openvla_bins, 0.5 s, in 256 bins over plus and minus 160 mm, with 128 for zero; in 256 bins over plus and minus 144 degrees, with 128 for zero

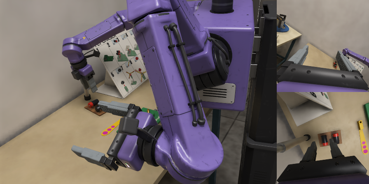R -216 -21 1257, 24 75 61, 71 29 -64, 44. L -88 72 553, -84 -13 52, 41 -79 46, 94. Base. Camera 670, -8 -87 -48

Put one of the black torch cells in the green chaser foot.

132 153 139 128 128 128 119 128 128 128 128 128 128 255 128 128 128
